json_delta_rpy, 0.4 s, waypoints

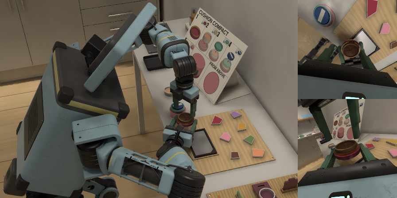R 457 -36 80, 57 82 0, 82 -57 -1, 70. L 455 -22 127, 0 1 -100, 50 -86 -1, 78. Base. Camera 74 -1259 1196, 15 77 -61, 97 -23 -5

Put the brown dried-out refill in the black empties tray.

{"right": {"position": {"x": -0.1, "y": 0.1, "z": 0.1}, "grip": 0.55}, "left": {"position": {"x": -1.1, "y": -15.4, "z": -16.4}, "rotation": {"roll": -0.3, "pitch": -0.2, "yaw": 0.0}}, "base": {"forward": 0.0, "left": -0.1, "turn_left": 0.0}}
